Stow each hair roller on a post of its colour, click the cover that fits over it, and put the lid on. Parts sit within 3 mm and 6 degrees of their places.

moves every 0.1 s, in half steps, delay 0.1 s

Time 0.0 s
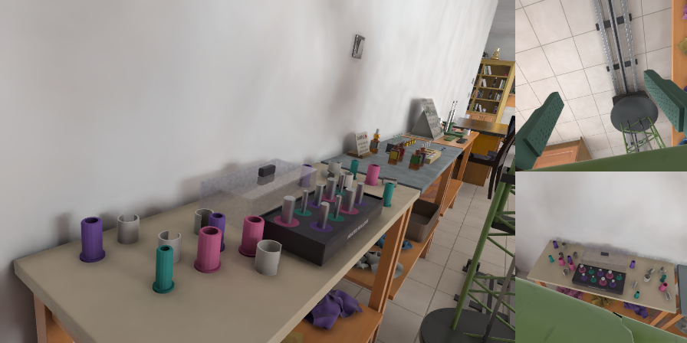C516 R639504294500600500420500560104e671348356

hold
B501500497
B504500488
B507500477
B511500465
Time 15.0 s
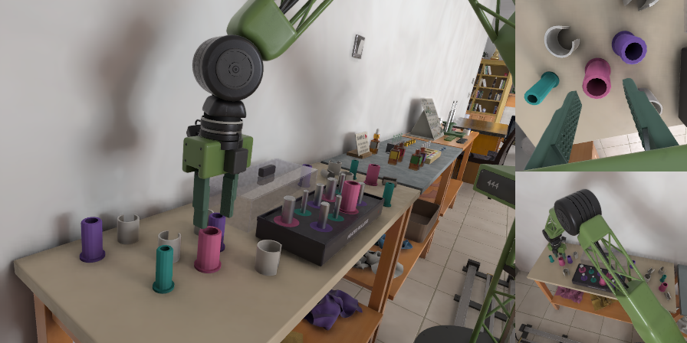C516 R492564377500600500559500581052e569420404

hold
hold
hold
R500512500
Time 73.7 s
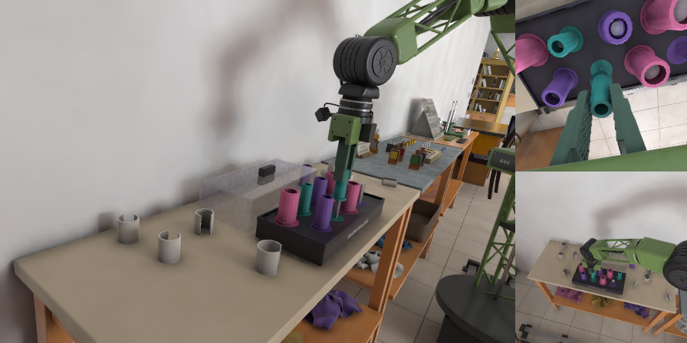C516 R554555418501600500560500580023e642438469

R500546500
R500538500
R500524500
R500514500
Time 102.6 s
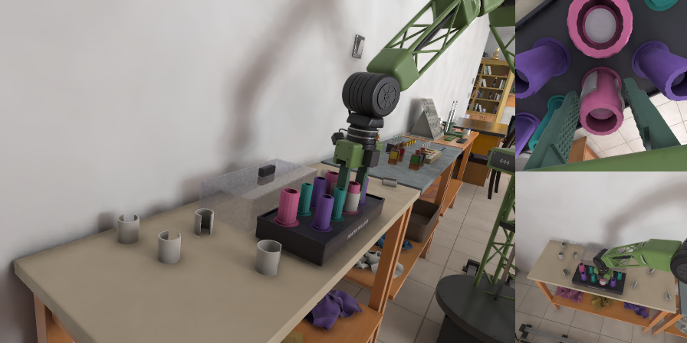C516 R564568432500600500578500562054e643432474

R500486500
R500466500
R498436501
R501414510499500498500
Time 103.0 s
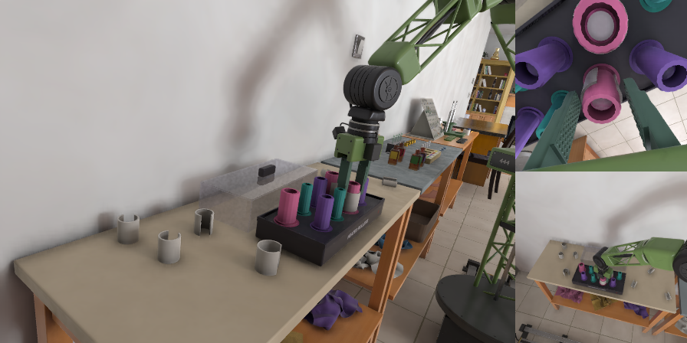C516 R564560432500600500578500562054e645427476

R509414537494500495500
R516432568489500491500
R522464594478502483500
R527494605472502477500
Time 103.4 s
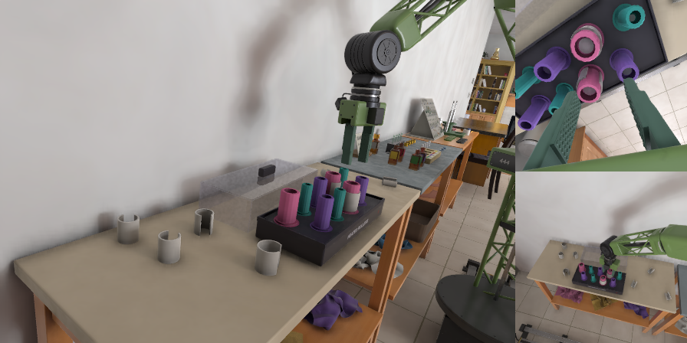C516 R568546445507599491579500562054e648415489

R529508610469502474500
R530510608467502474500
R528514609465504475500
R527522607467502472500
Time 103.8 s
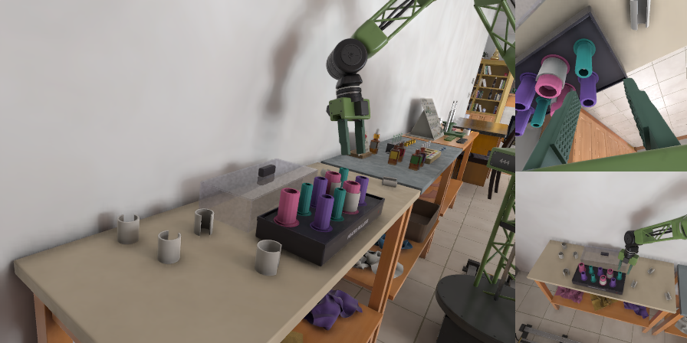C516 R574548469524591467580501560054e642412511

R525538599467502472500
R523556583470502476500
R518570559473502479500
R510572535480502483500
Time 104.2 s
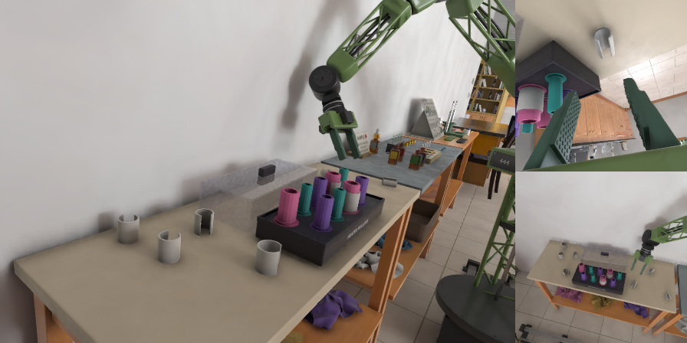C516 R579559487538576447581500559054e631424529

R505566515489500491500
R503552503494500495500
R502534499
R500520500
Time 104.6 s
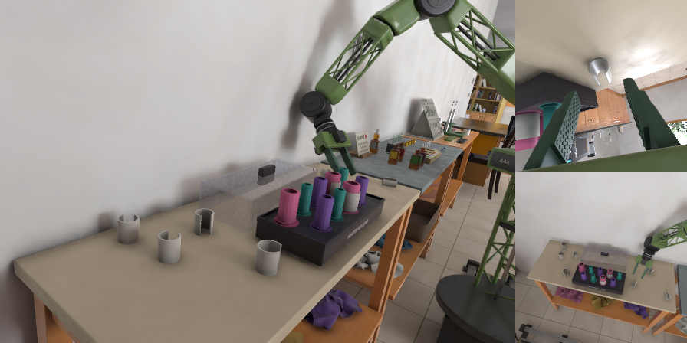C516 R580570489542570443581500558054e624434532

R500508500
hold
hold
hold
R507506494500500500491
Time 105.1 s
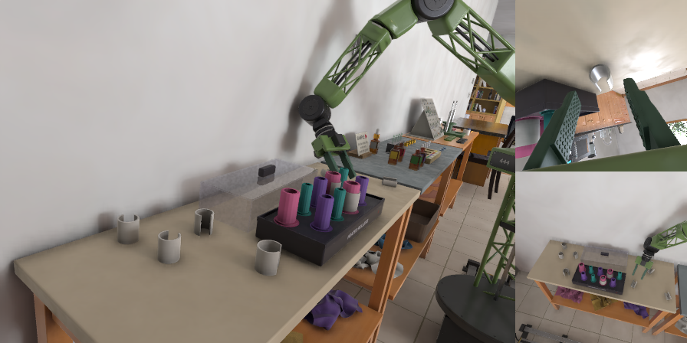C516 R580571489541571443581500558054e624435532

R511516486
R516526476
R521534473
R521534473
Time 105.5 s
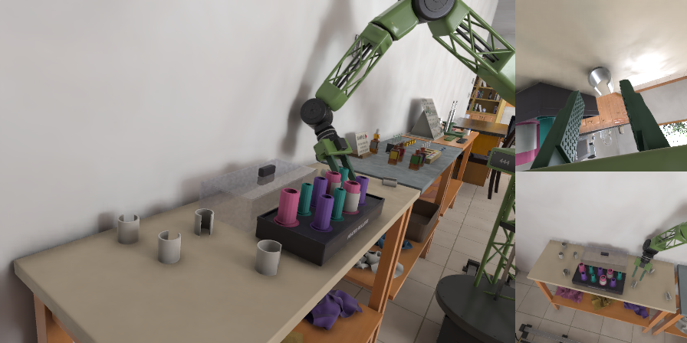C516 R583575485542571443581500558045e623437528

R517528478
R510518485
R505512490
R503506497
